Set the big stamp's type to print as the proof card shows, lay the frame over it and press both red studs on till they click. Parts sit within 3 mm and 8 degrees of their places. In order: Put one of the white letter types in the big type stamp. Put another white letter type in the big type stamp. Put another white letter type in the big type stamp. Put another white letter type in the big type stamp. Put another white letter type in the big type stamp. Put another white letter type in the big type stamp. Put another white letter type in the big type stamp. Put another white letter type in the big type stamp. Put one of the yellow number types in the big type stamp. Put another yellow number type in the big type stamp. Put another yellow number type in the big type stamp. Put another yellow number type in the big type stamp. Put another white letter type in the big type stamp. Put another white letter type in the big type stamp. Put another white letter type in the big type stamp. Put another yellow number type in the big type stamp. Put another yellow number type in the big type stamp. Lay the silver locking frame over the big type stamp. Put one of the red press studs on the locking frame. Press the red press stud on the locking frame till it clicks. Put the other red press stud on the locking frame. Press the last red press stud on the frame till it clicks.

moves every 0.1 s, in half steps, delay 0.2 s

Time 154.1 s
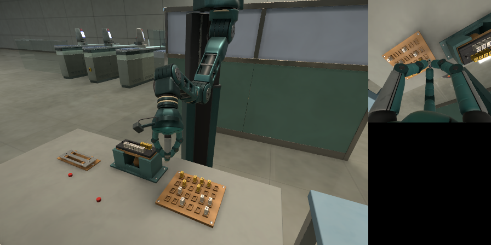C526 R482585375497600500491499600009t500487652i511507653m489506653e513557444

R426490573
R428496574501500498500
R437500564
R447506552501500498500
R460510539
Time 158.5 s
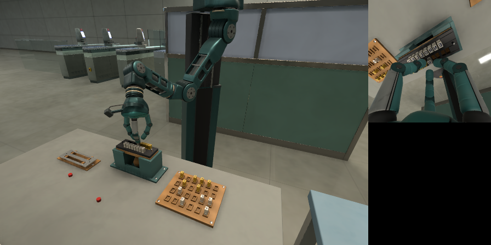C526 R456588401500600500491500600019t500482652i516509653m485509653e500559458

hold
R509500488
R521500475502500501500
R533500461
R545500448
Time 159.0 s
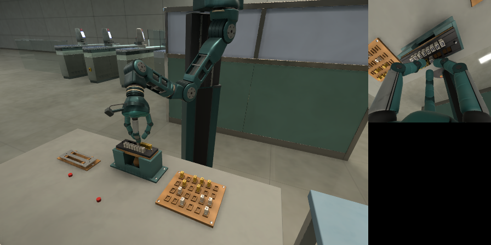C526 R458588400500600500490500600019t500482652i516509653m485509653e500559457

R557500435501500502500
R566500427501500504500
R569506421
R569512423501500502500
R566520425501500502500
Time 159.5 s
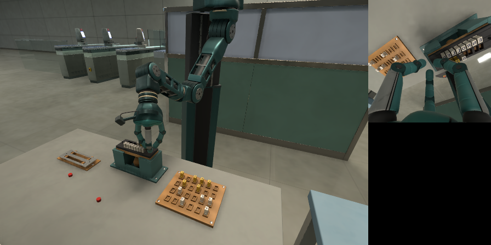C526 R474588381498600501491499600019t500482652i516509653m485509653e509557447

R566528427499500504500
R563538428499500504500
R560542431
R554542440499500502500
R542536451499500502500
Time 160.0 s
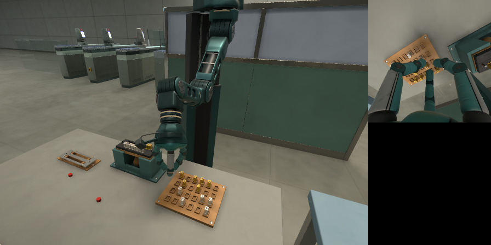C526 R490596363496600503491497600019t500482652i516509653m485509653e516554438

R531526463499500502500
R523518475
R511510489
hold
hold
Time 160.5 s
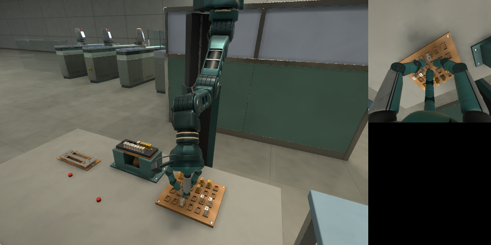C526 R500604352494600503491496599019t500482652i516509653m485509653e522547430

R498510499
R498522499
R500526500
R500526500
R500524500
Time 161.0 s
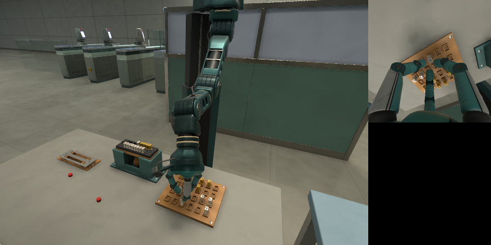C526 R500607352494600503491496600019t500482652i516509653m485509653e522547430

R500520500499500502500
R500514500
R502510501
hold
R500502500
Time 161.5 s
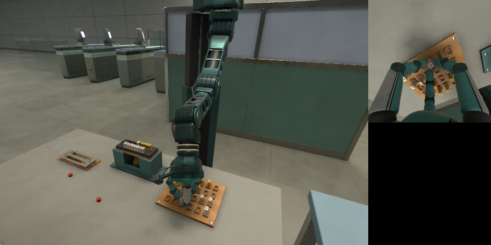C526 R500612352494600503491496600019t500482652i516509653m485509653e522547430

Rt500503500i497498500m503498500
Rt500505500i495497500m505497500
Rm505497500
Rt500505500i495497499m506497499
Rt500501500i498499499m502499499
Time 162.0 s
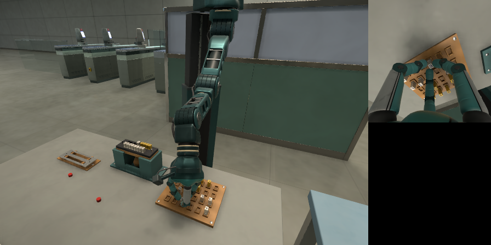C526 R500613352494600503491497600011t500486652i512507653m488507653e522547430

Rt500503498i495497497m506497497
hold
Rm505497497
hold
hold
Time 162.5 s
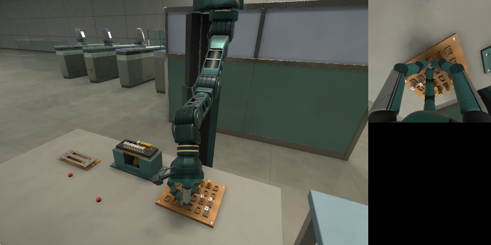C526 R500613352494600503491497600009t500487652i511507652m489506653e522547430

R500484500
R499468502
R492458508
R483452518501500498500
R473444530
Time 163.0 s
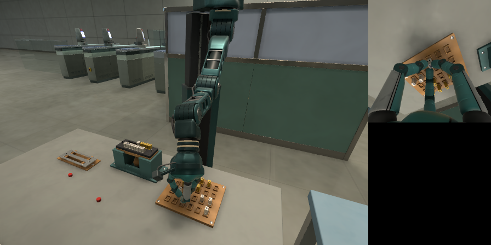C526 R499608352494600503491497600009t500487652i511507652m489506653e522547431

R465440538
R455444550499500498500
R449450559
R444456561501500498500
R441460563501500496500
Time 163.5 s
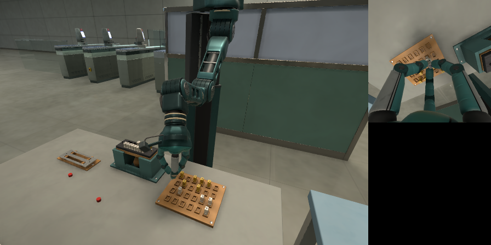C526 R490593362495600501491498600009t500487652i511507652m489506653e518552436

R441468565
R441474565501500498500
R440482567501500498500
R438490568499500496500
R436496570
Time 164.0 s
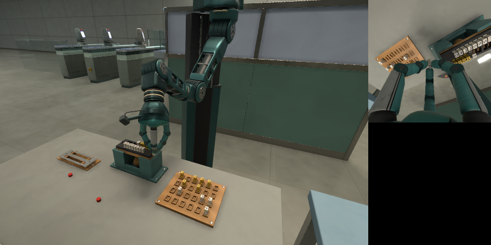C526 R472583382497600501491499600009t500487652i511507652m489506653e507556446

R437500570501500498500
R446502560501500498500
R456506548
R467510537
R476512527
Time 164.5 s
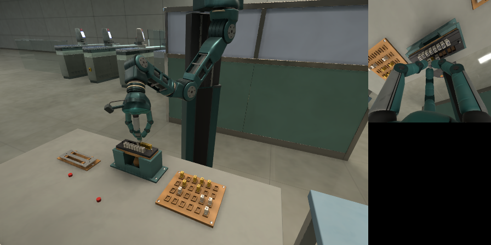C526 R458583398500600500490500600009t500487652i511507652m489506653e500557454

R488514513
R497518503
R500518500
R500514500
R500510500
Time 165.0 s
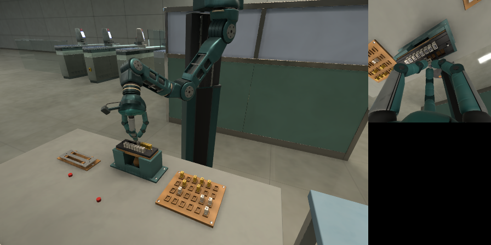C526 R453587402500600500491500600009t500487652i511507652m489506653e498558458

R500506500
hold
hold
R502502499
hold
R500504500
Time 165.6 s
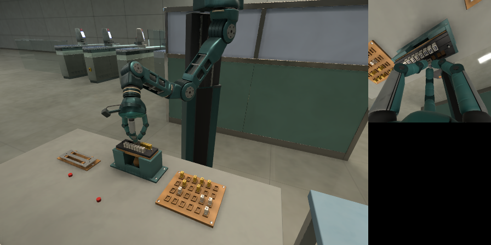C526 R454589402500600500491500600009t500487652i511507652m489506653e498559458

R500506500
R500506500
R500506500i496496498m504497498
Ri496496498m504497498
R500504500i496496498m504497498
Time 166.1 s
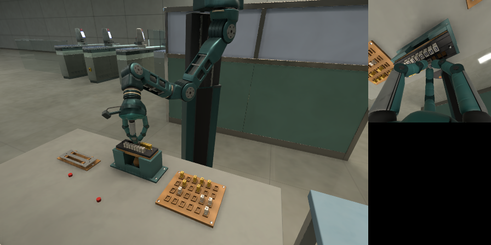C526 R454591402500600500491500600009t500487652i511507652m489506653e499559459

Ri496496498m504497498
Ri496496498m504497498
Ri496496498m504497498
Ri496496498m504497498
Rt500502499i497497498m503498498
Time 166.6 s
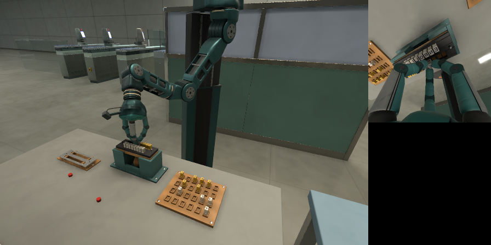C526 R454591402500600500491500600009t500487652i511507653m489506653e499559459

Rt500501500i499499500m501499500
Rt500499500i501500500m499500500
Rt500499500i501501500m499501500
Rt500498500i502501500m498501500
Rt500497500i502501500m498501500
Rt500497500i502501500m497502500
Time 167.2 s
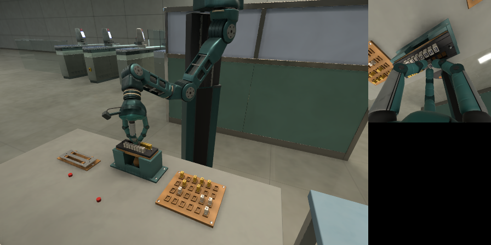C526 R454591402500600500491500600012t500486652i513507653m488507653e499559459

Rt500499500m498501500
Rt500499500i501501500
hold
hold
R500496500
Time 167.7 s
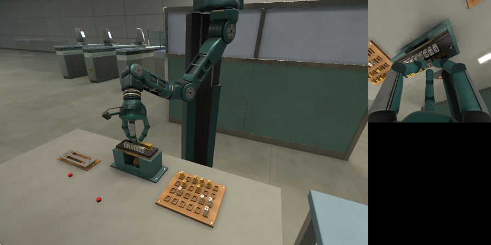C526 R454591402500600500491500600017t500484652i515509653m485508653e499559459

R502490501
R500482500m499501500
R500480500
R500486500
Ri500500499
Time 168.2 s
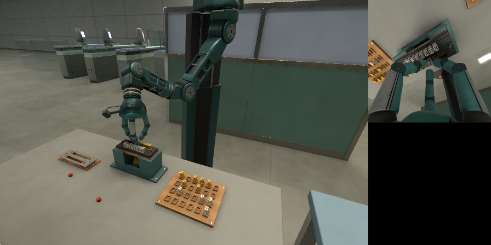C526 R454589402500600500491500600018t500483652i515509653m485509653e499559458

R500500500501500498500
Rt500499501
hold
R502500499
R512500493
